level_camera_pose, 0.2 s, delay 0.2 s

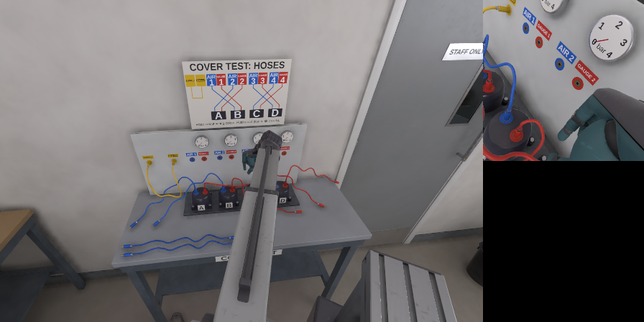R 25 631 819, -12 99 -10, -52 3 86, 5, tips 15 31 122, 15 65 122, 7 36 87, -9 32 78, -19 32 71. Base. Head -64 35. Camera 1696, 0 58 82, 100 0 0
R506658455488599490448503586005t500500500i500500500m500500500r500500500l500500500 B500500500 E500500

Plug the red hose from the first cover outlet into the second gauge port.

R509663458490599491432500573005i499500500r500500499l501500500
